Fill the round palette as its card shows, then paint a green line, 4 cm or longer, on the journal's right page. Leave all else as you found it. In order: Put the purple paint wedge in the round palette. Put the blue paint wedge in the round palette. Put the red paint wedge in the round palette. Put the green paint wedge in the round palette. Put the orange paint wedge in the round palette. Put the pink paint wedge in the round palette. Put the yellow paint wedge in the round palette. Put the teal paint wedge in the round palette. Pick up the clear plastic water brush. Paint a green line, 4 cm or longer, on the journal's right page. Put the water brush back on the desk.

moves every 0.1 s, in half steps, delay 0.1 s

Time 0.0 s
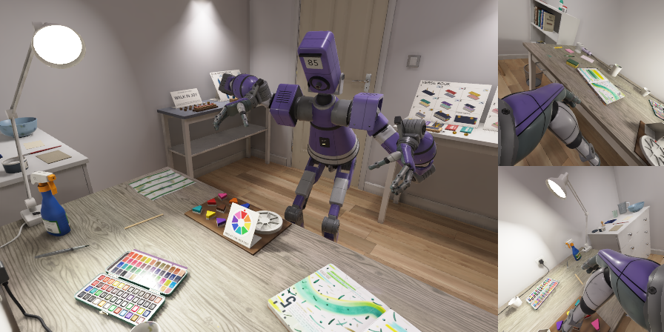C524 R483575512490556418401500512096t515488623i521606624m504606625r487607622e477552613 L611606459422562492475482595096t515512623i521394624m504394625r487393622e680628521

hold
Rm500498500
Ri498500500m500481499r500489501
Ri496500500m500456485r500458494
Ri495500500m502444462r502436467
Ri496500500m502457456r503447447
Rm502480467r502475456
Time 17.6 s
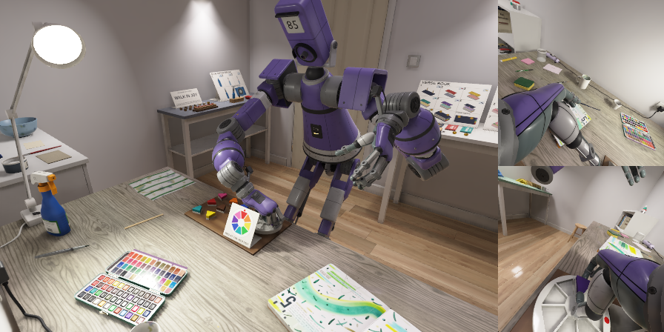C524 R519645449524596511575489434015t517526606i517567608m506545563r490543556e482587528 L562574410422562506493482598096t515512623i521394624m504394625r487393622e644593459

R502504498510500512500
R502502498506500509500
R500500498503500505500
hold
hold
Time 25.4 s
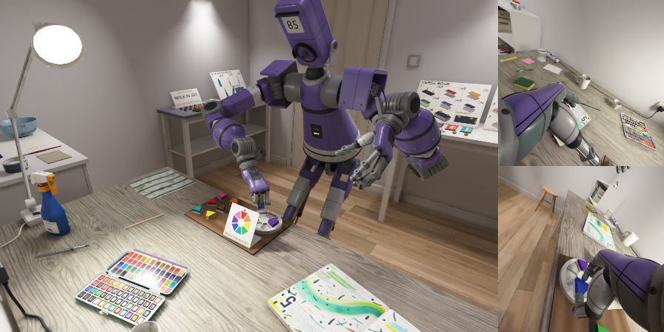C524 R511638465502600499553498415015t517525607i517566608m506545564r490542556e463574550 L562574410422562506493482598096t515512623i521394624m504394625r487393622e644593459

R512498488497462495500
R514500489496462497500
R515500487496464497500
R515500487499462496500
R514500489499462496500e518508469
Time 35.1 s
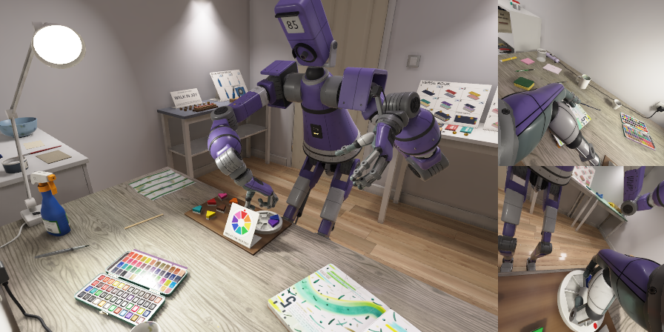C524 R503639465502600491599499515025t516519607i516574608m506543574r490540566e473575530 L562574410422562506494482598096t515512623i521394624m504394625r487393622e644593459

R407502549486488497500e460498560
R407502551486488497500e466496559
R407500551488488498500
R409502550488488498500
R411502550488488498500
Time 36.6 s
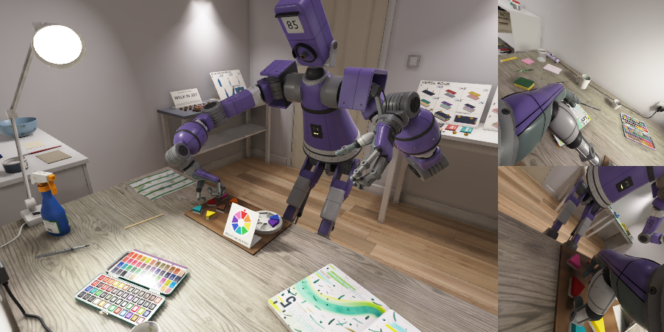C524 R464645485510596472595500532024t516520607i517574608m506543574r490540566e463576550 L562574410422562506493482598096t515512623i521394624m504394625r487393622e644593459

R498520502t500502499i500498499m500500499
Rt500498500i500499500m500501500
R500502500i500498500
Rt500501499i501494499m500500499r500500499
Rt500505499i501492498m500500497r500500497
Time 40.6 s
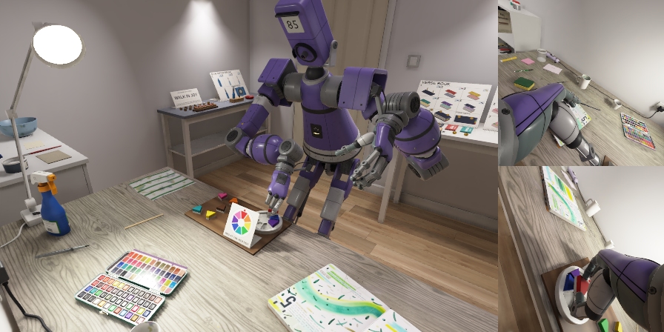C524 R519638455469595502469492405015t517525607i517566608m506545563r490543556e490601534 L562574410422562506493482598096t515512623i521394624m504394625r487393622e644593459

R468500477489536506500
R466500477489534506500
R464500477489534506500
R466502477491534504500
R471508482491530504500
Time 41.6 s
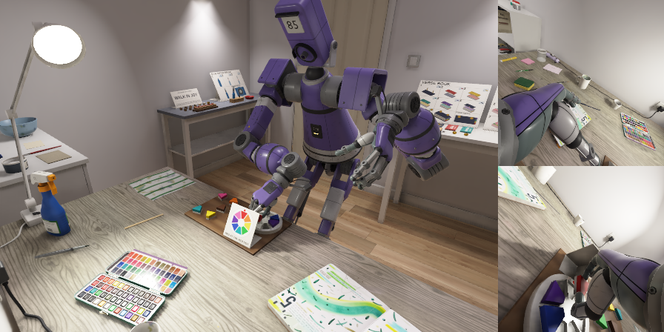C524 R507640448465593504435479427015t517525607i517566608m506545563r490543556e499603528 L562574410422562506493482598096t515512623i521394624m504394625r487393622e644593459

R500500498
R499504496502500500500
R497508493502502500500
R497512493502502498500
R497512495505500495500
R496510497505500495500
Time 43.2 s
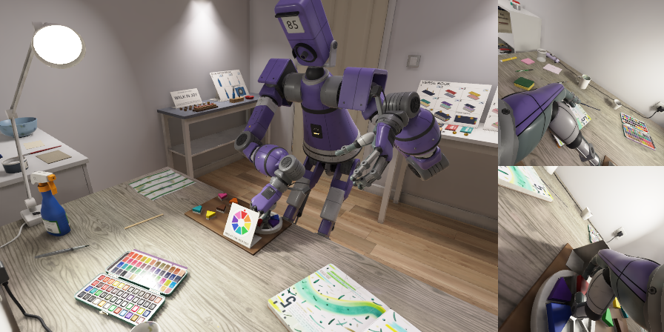C524 R507644448472595514434492426015t517525607i517566608m506545563r490543556e500601526 L562574410422562506493482598096t515512623i521394624m504394625r487393622e644593459

R498502498510500492500
hold
hold
hold
Rt500502499i501496498
R500502500t501500500i500499500
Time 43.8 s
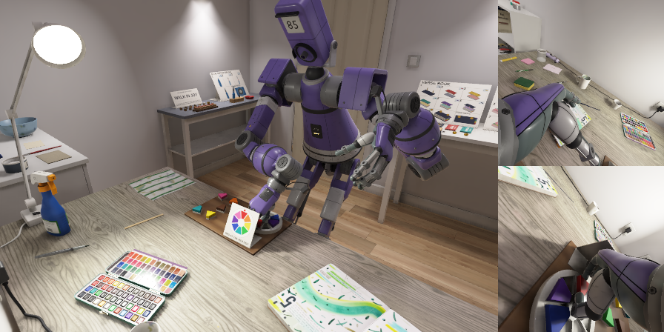C524 R507645448477595520433499425016t517525607i517567608m506545563r490543556e501601525 L562574410422562506493482598096t515512623i521394624m504394625r487393622e644593459

Rt500499500i500501500
Rt500498500i500502500
Rt499497500i500502500
R500498500t499496500i500503500
R502490500t499494500i499507500m500499504r500498504
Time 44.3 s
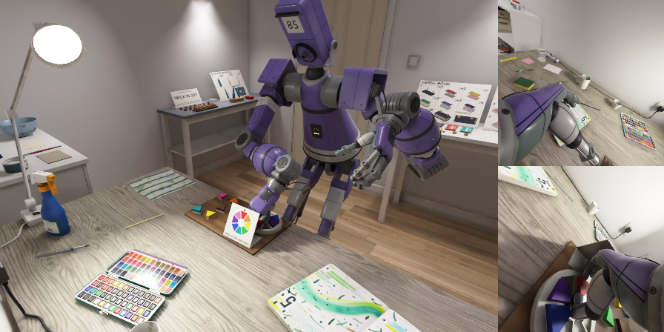C524 R507645448477595520433499425021t517521607i517570608m506545563r490543556e501601525 L562574410422562506493482598096t515512623i521394624m504394625r487393622e644593459

R503482505t499497500m500498507r500499505
R508476510i499504499m500499508r500499505
R508476520500500498500m500499507r500499506
R500480545495500493500m500500505r500499505
R483486568490500488500r500499504
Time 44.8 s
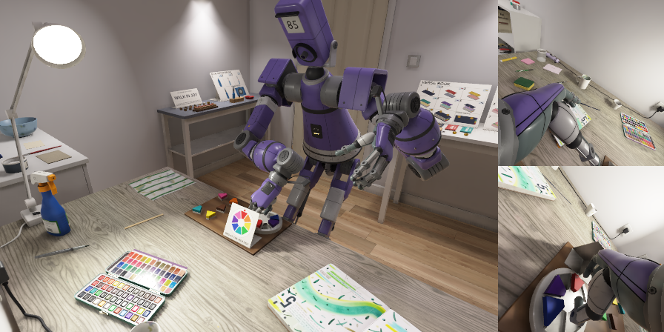C524 R509639453479596518434500425025t516519607i516575607m506543572r490541564e498602529 L562574410422562506493482598096t515512623i521394624m504394625r487393622e644593459

R452496570485500481500e433518593
R425502561482500476500m500500501e426508608
R409504538482498478500e436496598
R411506516483498481500e453490576
R440518503488500488500t501500499e477494546
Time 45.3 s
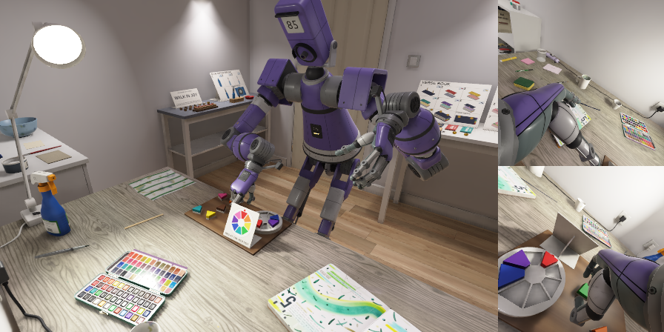C524 R490639466498600502434500424025t516519607i516575607m506543574r490540566e481603554 L562574410422562506494482598096t515512623i521394624m504394625r487393622e644594459

R474528499
R492522500
R498510502500500500500
hold
hold
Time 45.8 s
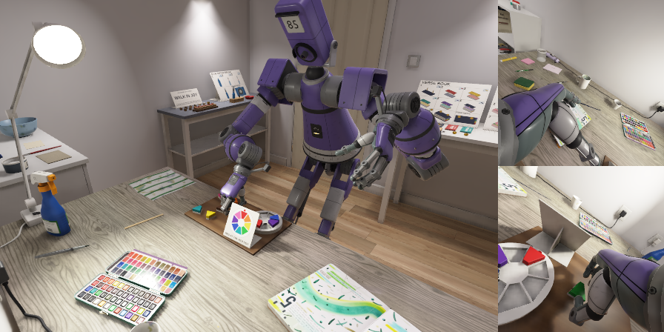C524 R487644466500600500434500425025t517519606i516575607m506543574r490540566e481604557 L562574410422562506493482598096t515512623i521394624m504394625r487393622e644593459

R500516500500502500500t499502500i500497500
R500528502t500507500i501492500
R500520502t500505501i500499500
Rt500502500i500498500m500500499r500500499
Ri500497500m500501500r500500501
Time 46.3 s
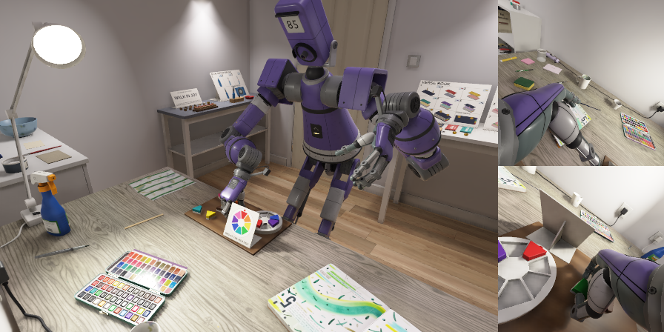C524 R487647466500600500434500425018t516524607i517572607m506543574r490540565e482605557 L562574410422562506493482598096t515512623i521394624m504394625r487393622e644593459

Rt501502500m500501500
Ri501495500m500500501r500500501
R500498500t501504500i501496500
R500486500t500500499i500499499
R500470500t499502498i500497498m500500497r500500498
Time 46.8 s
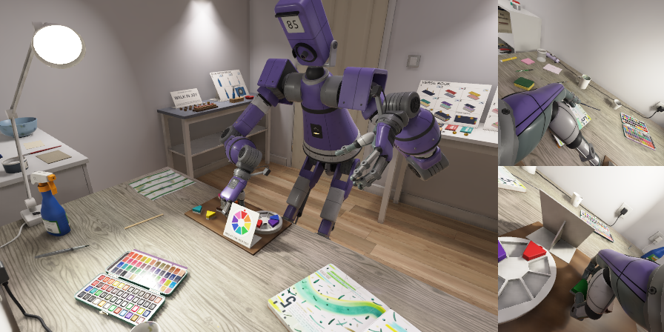C524 R487645466500600500434500425016t517524606i517567608m506544575r490540566e482605557 L562574410422562506493482598096t515512623i521394624m504394625r487393622e644593459

R508458500502492498500t500505498i501494497r500500497
R521456498504482499500i501495498m500500497
R529470495504474499500t501506499i501494499m500500497r500500497
R535488497507468497500i501493498m500500497r500500497
R538498495507466497500m500500497e489488492
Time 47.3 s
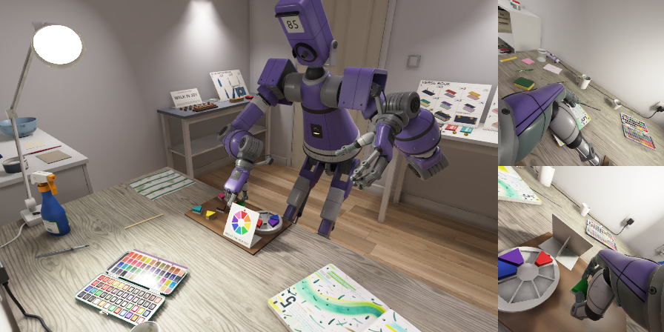C524 R493638465501600504448504414015t517525607i517567608m506544570r490540562e479602555 L562574410422562506493482598096t515512623i521394624m504394625r487393622e644593459

R540500495507468497500t500506498m500500497r500500497e492488490
R540500495507468497500e494492489
R540500495507466497500m500500497r500501497
R537500497505466497500
R537500497505466497500m500500497r500501498
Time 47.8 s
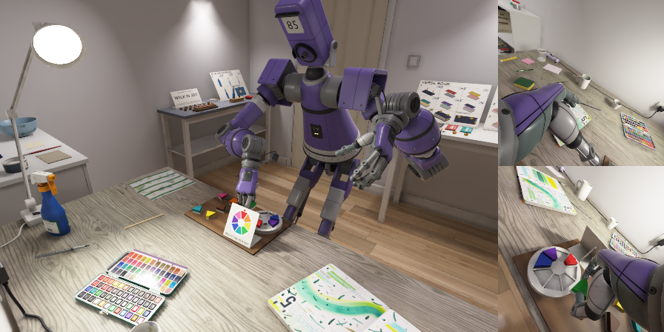C524 R503638464501600510477510403015t517526607i517567608m506544566r490541558e478599552 L562574410422562506493482598096t515512623i521394624m504394625r487393622e644594459

R542500496507466497500
R538500495507468497500m500501498r500501498
R531506496505474497500
R521514498502482498500
R513510498502490498500
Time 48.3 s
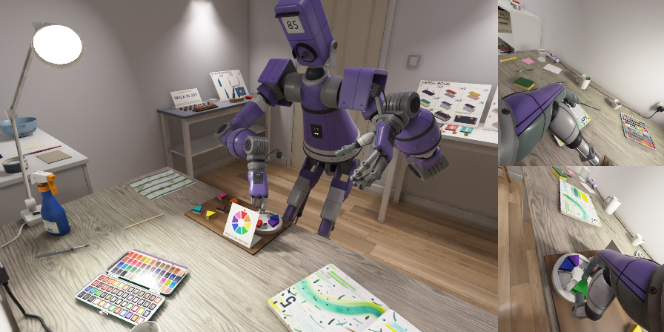C524 R512640464499599515505515401015t517526607i517567608m506545563r490542556e478598548 L562574410422562506493482598096t515512623i521394624m504394625r487393622e644594459

hold
hold
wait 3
R498502500
hold
hold
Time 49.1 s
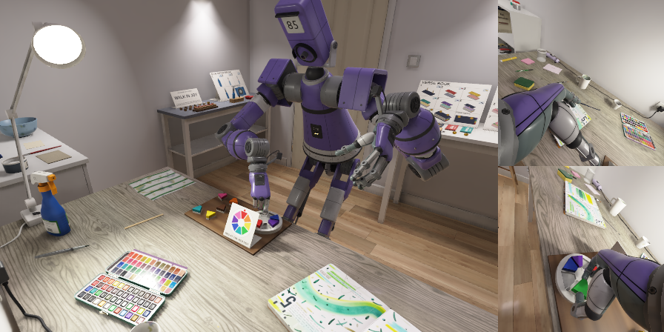C524 R512640463500599515505515401015t517526607i517567608m506545563r490542556e479598547 L562574410422562506493482598096t515512623i521394624m504394625r487393622e644594459

hold
R502504502
R502508502
R502512500
R502514500
R500512500
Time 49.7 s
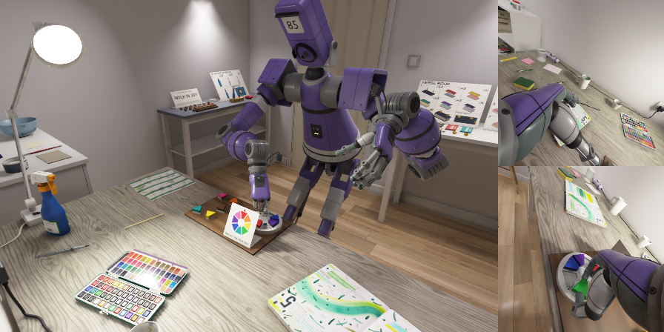C524 R513642464500599515505515401015t517526607i517567608m506545563r490542556e479599548 L562574410422562506493482598096t515512623i521394624m504394625r487393622e644594459

R500510500
R501506496
R501504494
R500500492
R500500492498500502500
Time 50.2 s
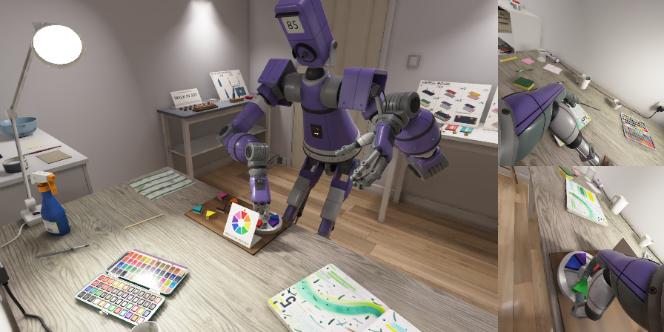C524 R513644462499599515505515401015t517526607i517567608m506545563r490542556e480600547 L562574410422562506493482598096t515512623i521394624m504394625r487393622e644594459

R501500494494500501500
R502502500492500500500
R500502502486500499500
R500504502484500499500
R499504504486500499500
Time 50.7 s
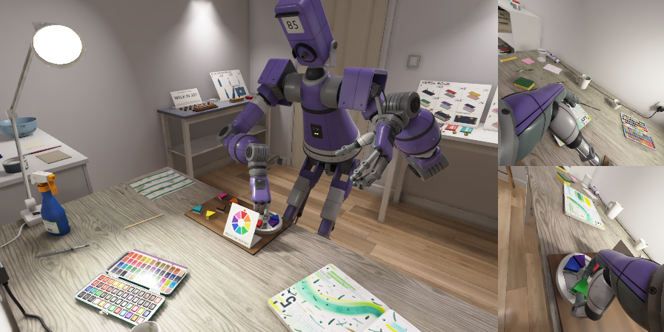C524 R513645462499600504505504400015t517526607i517567608m506545563r490542556e480602552 L562574410422562506493482598096t515512623i521394624m504394625r487393622e644594459

R499502504488500498500
hold
R500500500498500500500
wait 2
Rt500504498i501495498r500501500
R500502500t500501499i500498499r500501500
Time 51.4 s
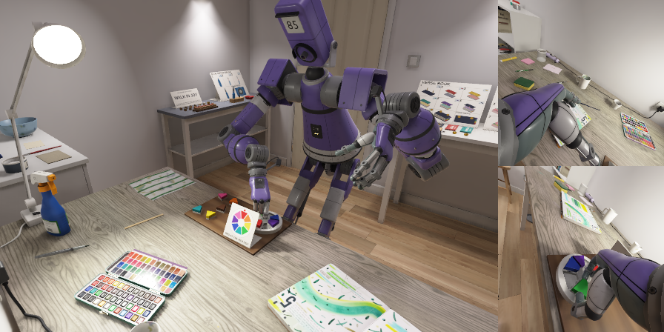C524 R513645462500600500505500400015t517526607i517567608m506545563r490543556e480603555 L562574410422562506493482598096t515512623i521394624m504394625r487393622e644594459

Rt500499500i500501500r500499500
R500502500t500498500i500501500r500499500
Rt500497500i500502500
Rt500497500i500502500
Rt499495500i499506500m500500502r500500502
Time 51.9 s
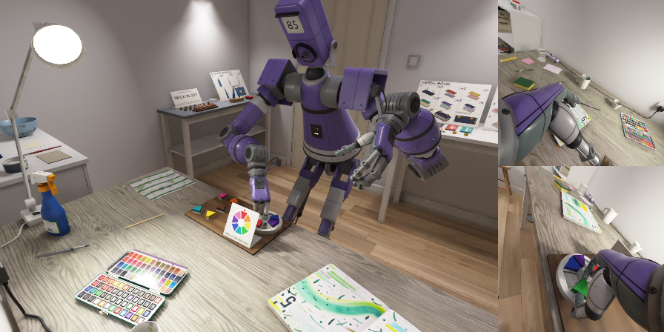C524 R513645462500600500505500400019t517523607i517569608m506545563r490542556e480603555 L562574410422562506493482598096t515512623i521394624m504394625r487393622e644594459

Rm500499505r500499505
Rm500500506r500498507
Rm500500506r500498506
Rm500500506r500499505
Rm500499505
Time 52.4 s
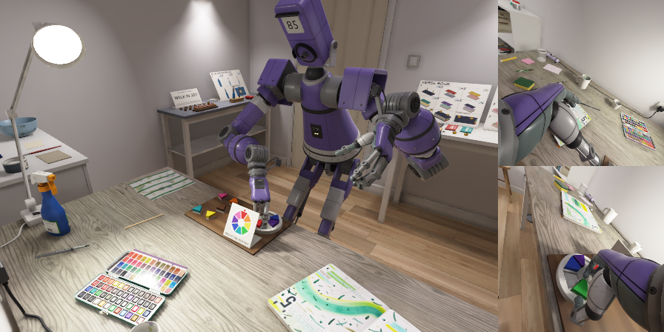C524 R513645462500600500505500400026t516519607i516575608m506544570r490540563e480603555 L562574410422562506493482598096t515512623i521394624m504394625r487393622e644594459

Rr500500502
hold
R500498500r500500501
R500484502
R495470505e486484499
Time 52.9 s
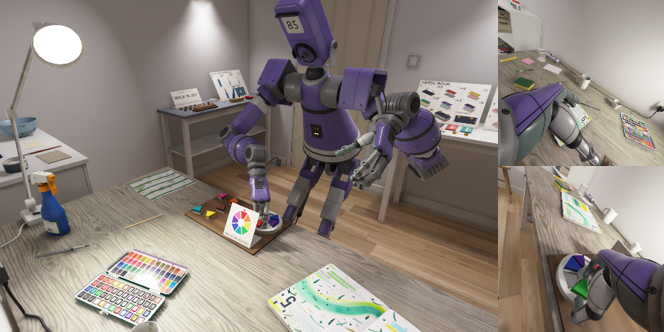C524 R513643462500600500506500400025t516519607i516575608m506543574r490540566e480602555 L562574410422562506493482598096t515512623i521394624m504394625r487393622e644594459

R478472520499506496500
R456480538500512490500
R441490554499516484500
R433498562499518482500
R430502566499518482500
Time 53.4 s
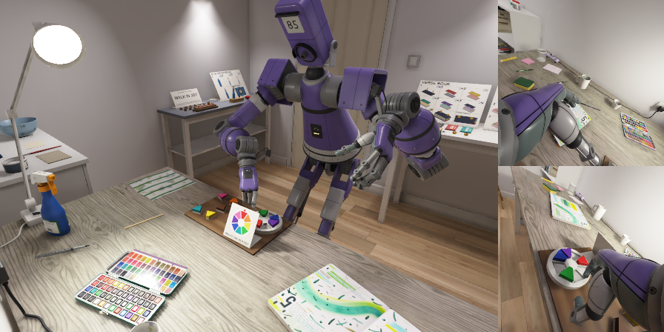C524 R501639473511599499494499400025t516519607i516575608m506543574r490540566e473598569 L562574410422562506494482598096t515512623i521394624m504394625r487393622e644594459

R429502564499518482500
R436504557499516484500
R445508551499514485500e486466564
R468518530500508492500
R488528512501504496500
